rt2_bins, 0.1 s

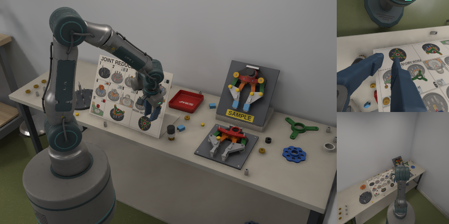R 400 -89 975, 5 27 -96, 19 94 27, 24. Base. Camera -472 -1034 1911, 59 56 -59, 66 -75 -5

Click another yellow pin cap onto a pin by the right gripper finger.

0 123 118 128 127 128 115 187 128 128 128
